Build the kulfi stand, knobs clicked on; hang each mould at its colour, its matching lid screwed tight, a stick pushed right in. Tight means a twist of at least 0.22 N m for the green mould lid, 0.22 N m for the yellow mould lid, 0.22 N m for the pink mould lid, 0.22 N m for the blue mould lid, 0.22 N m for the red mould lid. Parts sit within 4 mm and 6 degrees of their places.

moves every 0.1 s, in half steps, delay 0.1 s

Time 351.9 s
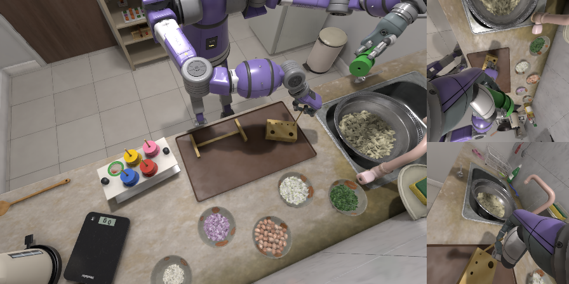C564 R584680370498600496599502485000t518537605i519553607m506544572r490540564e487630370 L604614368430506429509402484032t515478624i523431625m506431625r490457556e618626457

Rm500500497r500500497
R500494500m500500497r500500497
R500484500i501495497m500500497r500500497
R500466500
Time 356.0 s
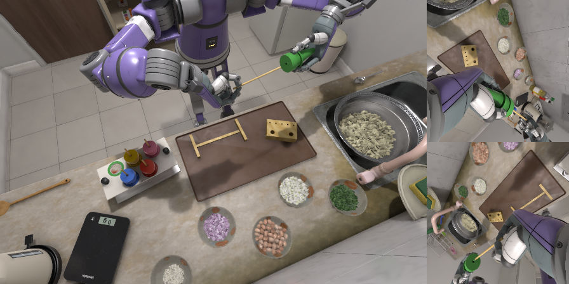C564 R518614349587510548500598480000t518537606i519552608m506545563r490542556e419619367 L557614371413507451478406527032t514477624i523431625m506430625r490457556e618630458

R501502498503498499500 L493498492503504495500
L491498492502502497500
L490498494
L490498494501500498500
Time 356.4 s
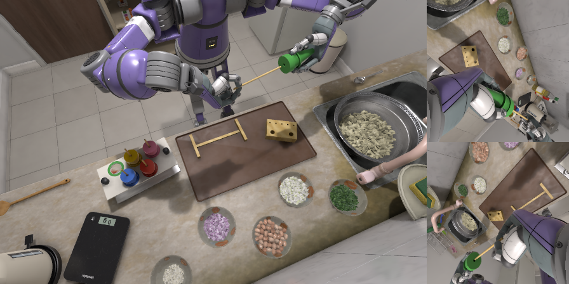C564 R518615349587508549501598481000t518537606i519552608m506545563r490542556e419620367 L555614370412510453476406525032t514477624i523431625m506430625r490457556e617629453

L486500492
L486500492
hold
L498500499
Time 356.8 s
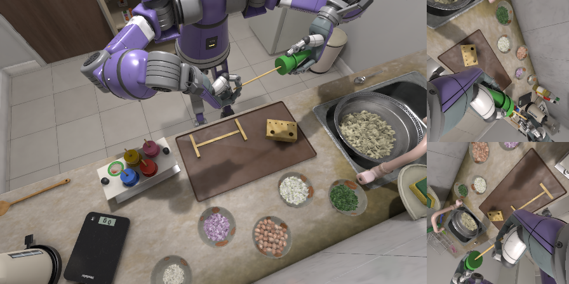C564 R518615349587508549501598481000t518537606i519552608m506545563r490542556e419620367 L552614368412511453475406524032t514477624i523431625m506430625r490457556e616629450

hold
hold
Rt501511495i502489492m500500501r500500501
R502500501t502519489i504483486
R503500502t503522486i505480483
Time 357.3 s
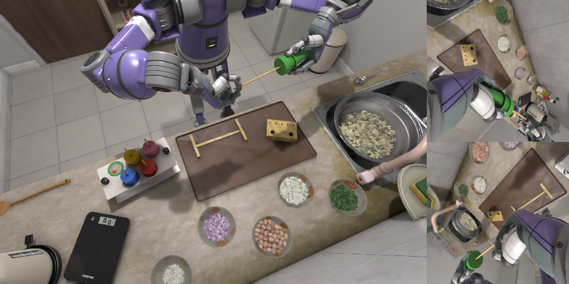C564 R518615349587508549501598481000t518537606i519552608m506545563r490542556e419620367 L552614368412511453475406524032t514477624i523431625m506430625r490457556e616629450

Rr500501500
R502500504m500500499r500501499
R504500505
R505500503
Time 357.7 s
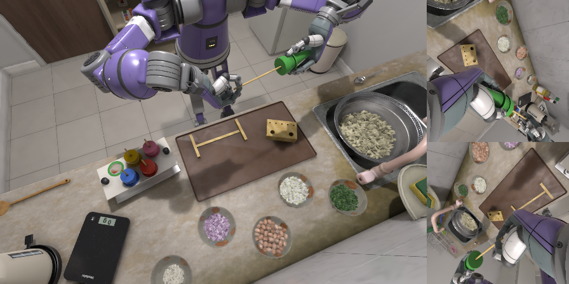C564 R518615349587508549501598481000t518538606i519553608m506545564r490543556e419620367 L553614368412511453475406524032t514477624i523431625m506430625r490457556e616629450

R507500504
R509500505
R510500506
R512500507
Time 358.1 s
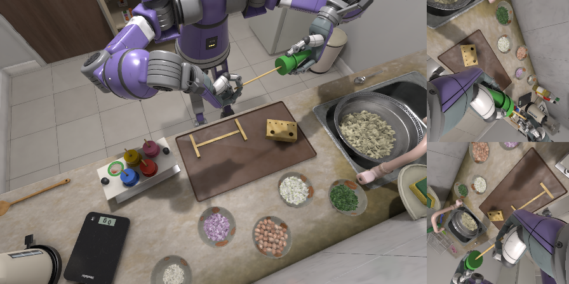C564 R519615350587509549501598481000t518538606i519553608m506545563r490543556e420620367 L553614368412511453475406524032t514477624i523431625m506430625r490457556e616629450

R512500507
R509500508
hold
hold
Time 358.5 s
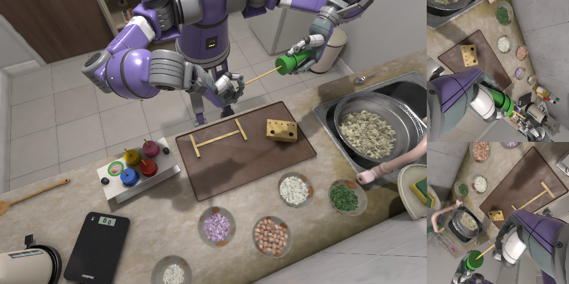C564 R520615350587508549501598481000t518538606i519553608m506545563r490543556e420620367 L553614368412511453475406524032t514477624i523431625m506430625r490457556e616629451

hold
R507500504
R509500505
R509500508
R511500509
hold
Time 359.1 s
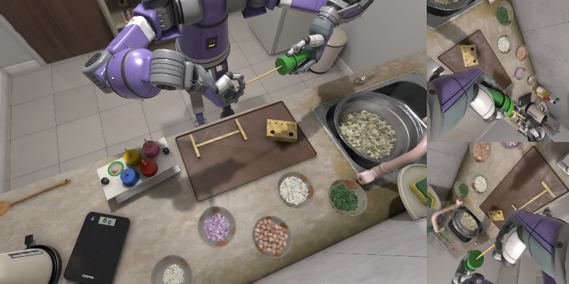C564 R520615350587508549501598481000t518538606i519553608m506545563r490543556e420620367 L553614368412511453475406524032t514477624i523431625m506430625r490457556e616629451

R509500508
R509500508
hold
hold
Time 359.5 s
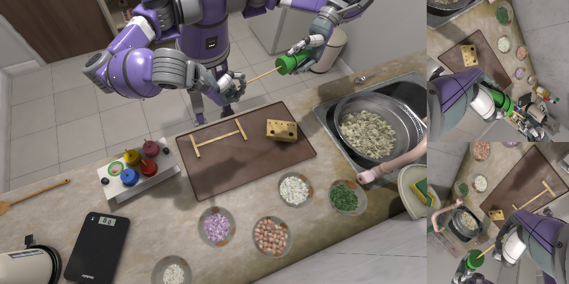C564 R521615351587508549501598481000t518538606i519553608m506545563r490543556e421619367 L553614368412511453475406524032t514477624i523431625m506430625r490457556e616629451

hold
L482500492
L470500485
L464500479
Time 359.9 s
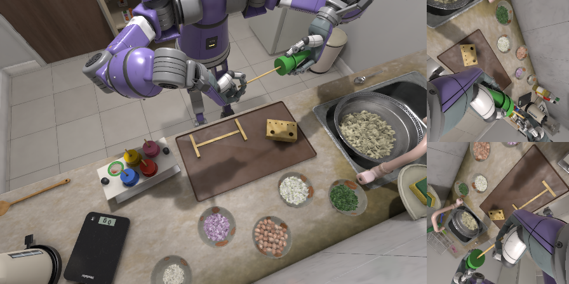C564 R521615351587508549501598481000t518538606i519553608m506545563r490543556e421619367 L551614368412511453475406524032t514477624i523431625m506430625r490457556e616629450

R507500504 L464500479
L463500481
L463498481
L464500482t507460484m500521491
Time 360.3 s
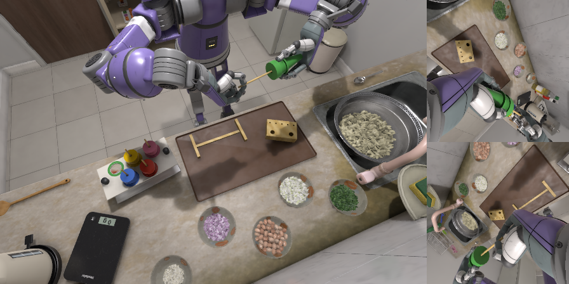C564 R521615351587508549501598481000t518538606i519553608m506545563r490543556e421619367 L545614364412511453475406524032t514477624i523431625m506430625r490457556e614629443

L465500480
L465500480
L466500483
L470500485
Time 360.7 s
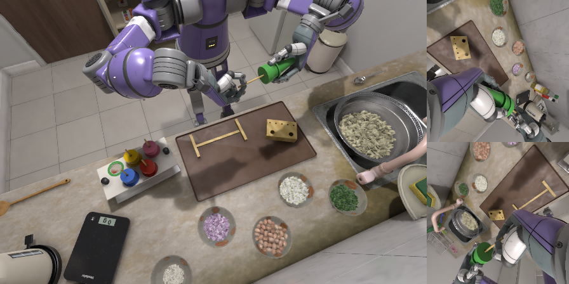C564 R521615351587508549501598481000t518538606i519553608m506545563r490543556e421619367 L539614360412511453475406524032t517478624i523431625m507431625r490457556e611628437

L474500485
L477500487t503460483m499519492
L478500490
L483500493
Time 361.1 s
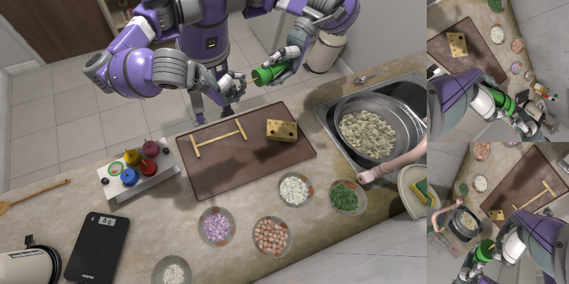C564 R521615351587508549501598481000t518538606i519553608m506545563r490543556e421619367 L535614358412511453475406524032t517478624i523431625m506431625r490457556e609628433

hold
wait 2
Rt504520491i504481488
Rt503509503i500495504m500497511 Lt502460484m500520492
Rt500486518i499518518m499506540r500499503
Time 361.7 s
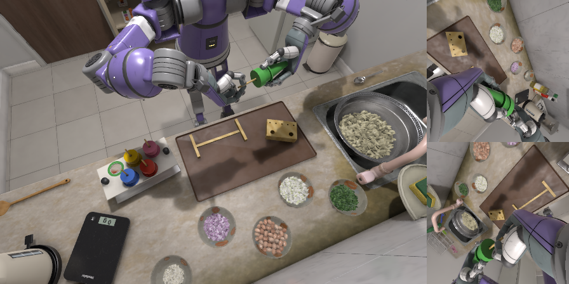C564 R521615351587508549501598481000t518538606i519553608m506545563r490543556e421619367 L534614358412511453475406524032t516477624i523430625m506431625r490457556e609628432

Rt497461518i502542517m498540558r500497506
Rt495452511i503544509m500557548r500499507
Rt499465500i504531499m501550521r500499506
Rt500483497i504515497r500499505
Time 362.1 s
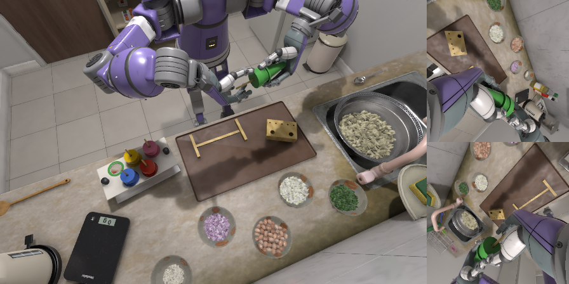C564 R522615352587508549501598481063t516505626i520591627m505576622r490541561e421619366 L533614357412511453475406524032t515477624i523431625m506430625r490457556e608628432

Rt500493498m501513499r500499503
hold
Rm500505500
R500500500t500510501i500495501m500493500
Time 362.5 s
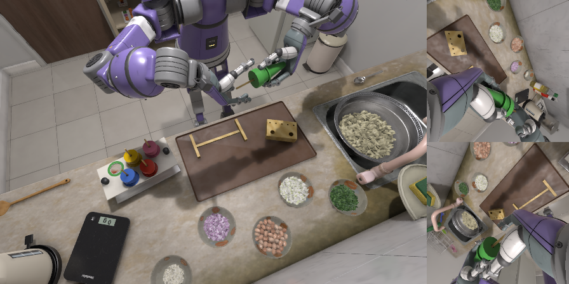C564 R522615352587508549501598481096t515488623i524605624m506604625r490540566e421619366 L533614357412511453475406524032t515477624i523431625m506430625r490457556e608628432

R502500501501500498500t500516502i500490501m500488500
R503500502502500497500t500516501i500488500m500488500
R503500502t500513500i500489500m500488500
R504500500501500498500t500505500i500489500m500489500
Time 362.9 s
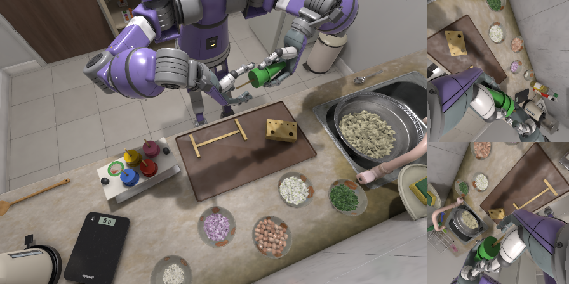C564 R522615352587507549502598482078t515502625i523595626m506595625r490540566e421620366 L533614357412511453475406524032t515477624i523431625m506430625r490457556e608628432

R506500501501500498500t500504500i500495500m500495500
R503500502501500498500i500496500m500496500
R503500502501500498500t500507500i500499500r500500499
R503500502502500497500t500501500r499500500
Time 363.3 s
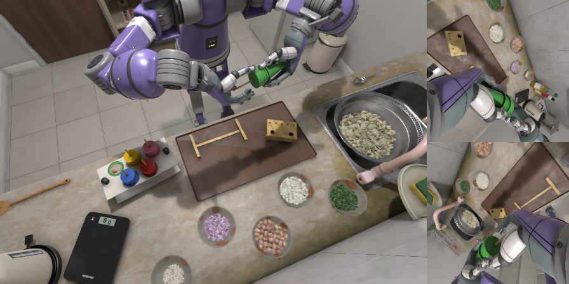C564 R523615352587506549504598483062t515509624i523586625m506585625r490540566e422620366 L533614357412511453475406524032t515477624i523431625m506430625r490457556e608628432

R503500502t500506500i500496500m500497500r500500499
R503500502501500498500t500498500i500499500m501500500r500500501
R504500500501500498500m500501500
R504500500501500498500i500501500
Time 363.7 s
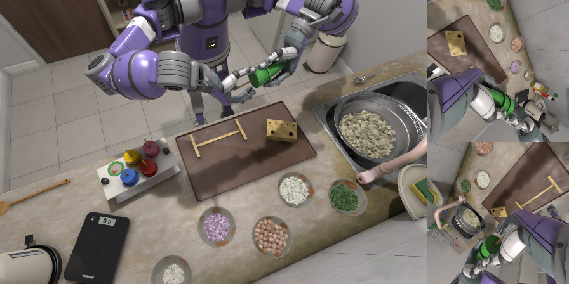C564 R524614353587504549505598483054t515513624i523583625m506582625r490540566e422621366 L533614357412511453475406524032t515477624i523431625m506430625r490457556e608628432

R503500502502500497500
R505500503
R503500502501500498500
R504500500501500498500t500505500i500495500m500495500
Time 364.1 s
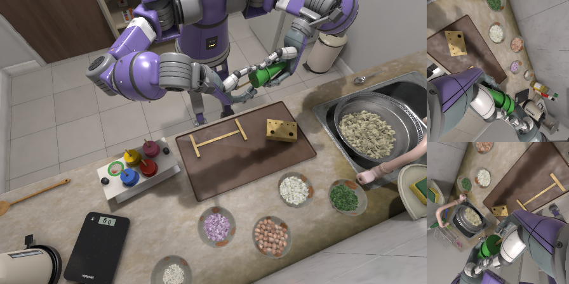C564 R525614353587501549507599485058t515510624i523584625m506584625r490540567e422622366 L533614357412511453475406524032t515477624i523431625m506430625r490457556e608628432

R504500500501500498500
R503500502501500498500t500505500i500495500m500495500
Rt500504500i500495500m500495500
Rt500499500i500495500m500495500
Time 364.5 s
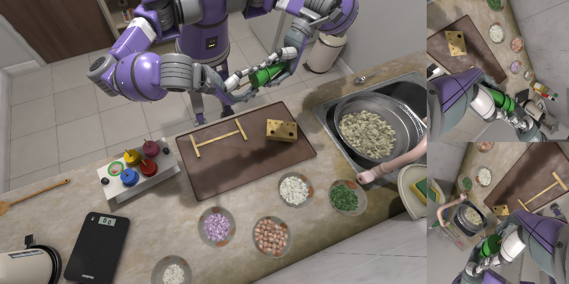C564 R526614353587500549508599485050t515514624i523579625m506579625r490540567e423622366 L533614357412511453475406524032t515477624i523431625m506430625r490457556e608628432

Ri500495500m500495500
Rt500504500i500498500m500499500r500500499
Rt501518497i500494499m500494498r500500497
Rt502529493i499489497m500489496
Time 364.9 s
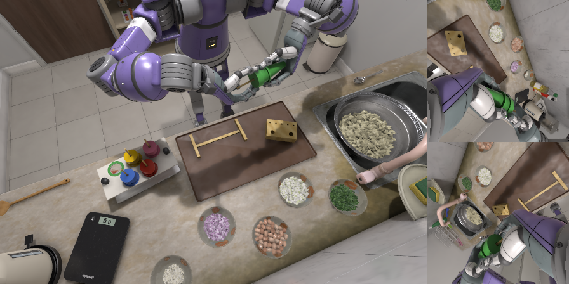C564 R526614353587500549508599486046t515514625i524575626m506575625r490540566e422622366 L533614357412511453475406524032t515477624i523431625m506430625r490457556e608628432

Rt502533491i499485496m500486495r500500497
Rt502533491i498483496m500484495r500500497
Rr500500497 Lt501477494i499513497m500512496
Rt503532491r500500497 L502498501t500498500i500501500m500501500
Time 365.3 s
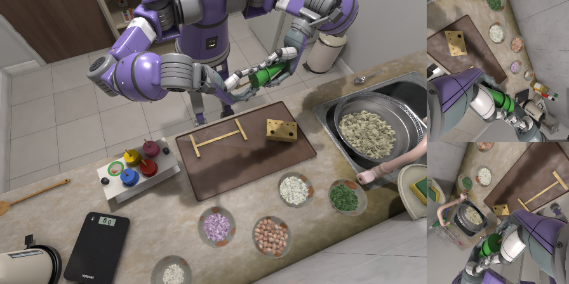C564 R526614353587500549509599485042t515517624i524574625m506574625r490540562e422622366 L533614357412511453475406524032t515477624i523431625m506430625r490457556e608628432

Rr500501497 Lt500501500i500499500m500499500
Lt500501500i499499500m500499500
Rr500501497 Lt500501499i499499499m500499499
Lt500502500i499499500m500499500
Lt501507500i499493500m501493500r500501503
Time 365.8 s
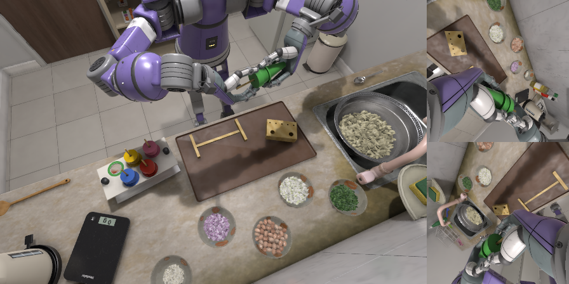C564 R526614353587500549509599485042t515517624i524574625m506574625r490541558e422622366 L533614357412511453475406524038t514480624i524427625m506427626r490457556e608628432

Rr500501499 Lt501511500i499486499m501486499r500501505
Lt500509500i500484499m501485499r500501506
Li501494500m500494500r500501506
R497500498 L503502502i501501500m500501500r500501505
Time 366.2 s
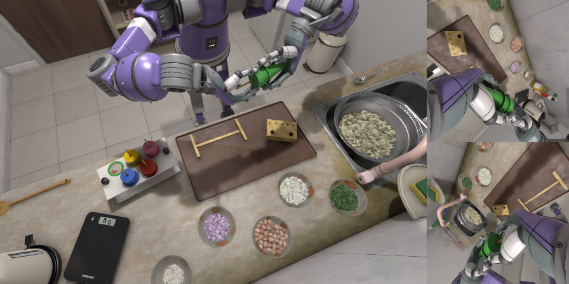C564 R526614353587500549508599485042t515517624i524574625m506574625r490542556e422622366 L533613357412511453475406524060t515490624i523414625m506414625r490459560e608628432

R491500495 L509500505
R481500489 L517500510i500502500
R467498481 L531500518t500499500r500500501
R452500475496500500500 L546504529498502496500
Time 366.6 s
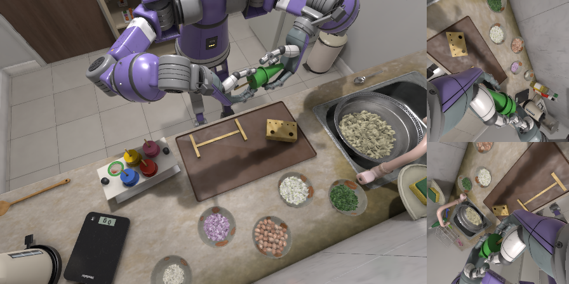C564 R524614352587500549508599485042t515517624i524574625m506574625r490542556e421622366 L535614358412511453475406524062t515492624i524415625m506415625r490460565e609628433

R438500471491500499500e462494518 L559508538493504489500
R423498470486502501500 L568514546486506480500
R410496469477502503500 L573520553480510470500
R402498469470502504500 L576528560477516459500
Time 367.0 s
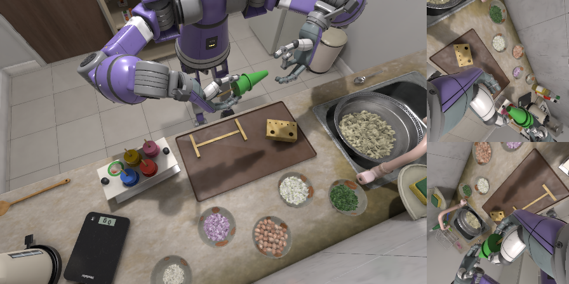C564 R511614346587503549508597479042t515517624i524574625m506574625r490542556e414622370 L547615366412515455469410530061t515491624i524415625m506415625r490460566e615629446

R397496471465502505500 L577532563477518452500
R396496473464502507500 L577534563478520450500
R398496474463500509500t504532491r500501500 L575532562480522447500
R399496472464500511500 L575532562483524444500
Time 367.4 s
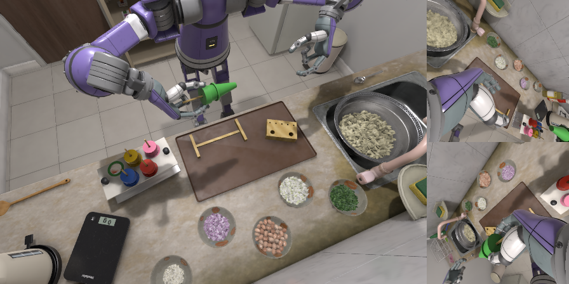C564 R489614339588518545504590456042t515517624i524574625m506574625r490542556e401621378 L564623379416537461447431550061t515491624i524415625m506415625r490460566e619628469

R399496472464500514500 L575532562488524445500
R398494474465498517500 L575532562492526442500
R399496475466496520500e473486531 L574532561495526440500e471452591
R400496473465494521500 L571532561500528440500e469462579
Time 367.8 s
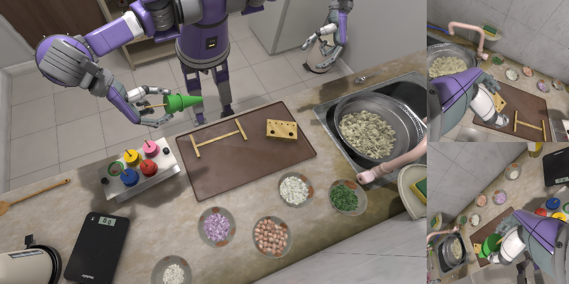C564 R466614333584538538496574433042t516517624i524574625m506574625r490543556e393619386 L582631393431566470435463567061t515491624i524415625m506415625r490460566e616618493

R399496472466494522500 L573532562503530442500e466466568
R399494472469494526500 L574534561508530442500e465466561
R400496473471492527500 L572534560512532442500
R407504474470492529500 L565534556516530444500
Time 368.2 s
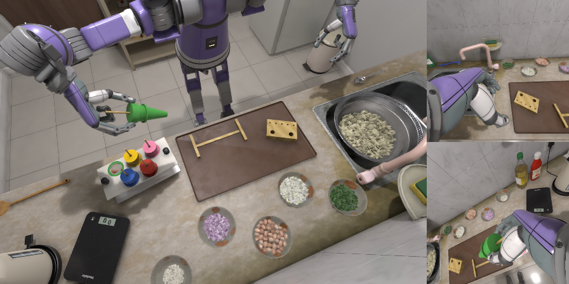C564 R443614327575560529489554417042t516517624i524574625m506574625r490543556e389617391 L599639407461591483441490580061t515491624i524415625m506415625r490460566e609610509

R414520476470490531500 L559530550516528452500
R430538481474490533500 L544524539512522463500
R444562484476488534500 L531516527510514474500
R458578490477488535500 L517508514506508485500
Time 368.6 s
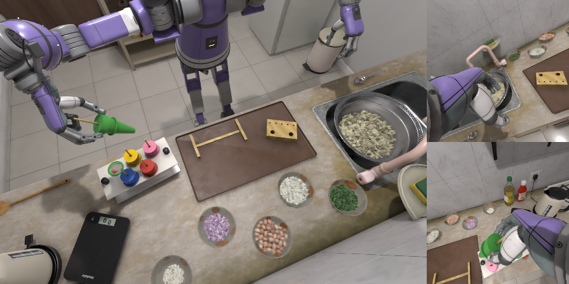C564 R424619321557580519485532406042t516517624i524574625m506574625r490543556e386617395 L612646418493600497456499590061t515491624i524415625m506415625r490460566e603606517

R467592490479488536500 L507504504
R470598492480486539500
R472602493483486541500
R473596494485486538500
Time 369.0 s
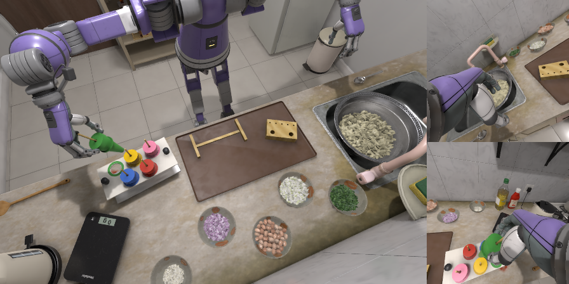C564 R415638319531595509489513402042t517517624i524574625m506574625r490543556e380619404 L615647420500600500459500591061t515491624i524415625m506415625r490460566e602605518

R478584494487488534500 L500500500
R482564495491492527500
R488546497495494518500
R494524499497496510500
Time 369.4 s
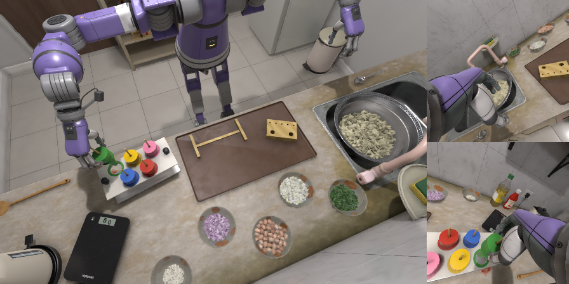C564 R409657317505600502496502400042t517517624i524574625m506574625r490543556e378620409 L615647420500600500459500591061t515491624i524415625m506415625r490460566e602605518

R497510501
R500502500t501532491
R500498500500500500500
hold
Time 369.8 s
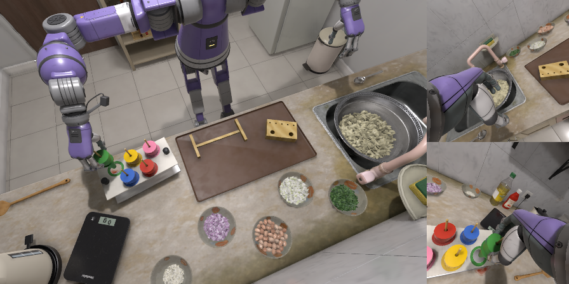C564 R408660317501600500497500400042t516517624i524574625m506574625r490543556e378620410 L615647420500600500459500591061t515491624i524415625m506415625r490460566e602605518

hold
R500504500
R500512500
R498522499498500499500
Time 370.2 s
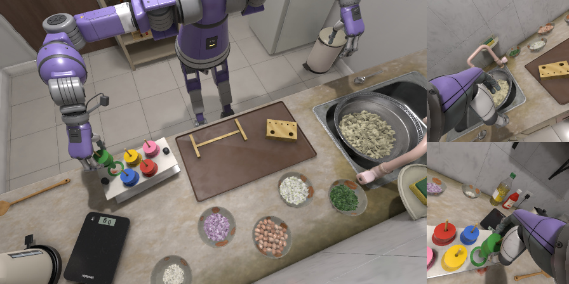C564 R408660317501600500497500400042t516517624i524574625m506574625r490543556e378620410 L615647420500600500459500591061t515491624i524415625m506415625r490460566e602605518

R500528500
R499538502497500501500
R499544502497500501500
R499546502498500499500
